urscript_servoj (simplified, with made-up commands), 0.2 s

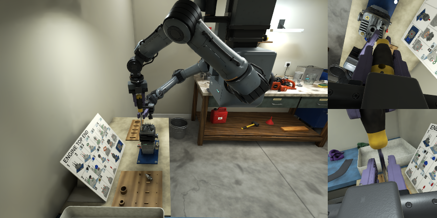R joints 49 45 -78 102 -3 25 55, 490 24 306, 18 98 0, 98 -18 0, 20. L joints 132 8 -130 96 -48 39 -79, 493 36 392, -2 -7 -100, 98 21 -4, 33. Torso joints 721. Base. Camera 354 832 772, 1 -89 -46, -100 -1 0
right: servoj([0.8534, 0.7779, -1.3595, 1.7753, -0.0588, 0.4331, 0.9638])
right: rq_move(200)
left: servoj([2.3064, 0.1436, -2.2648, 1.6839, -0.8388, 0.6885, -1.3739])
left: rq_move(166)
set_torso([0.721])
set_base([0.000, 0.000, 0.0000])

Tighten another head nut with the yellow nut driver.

right: servoj([0.8535, 0.7791, -1.3592, 1.7767, -0.0589, 0.4326, 0.9642])
left: servoj([2.3157, 0.1031, -2.2744, 1.6800, -0.8370, 0.6837, -1.7714])
left: rq_move(192)
set_base([0.000, 0.000, 0.0001])
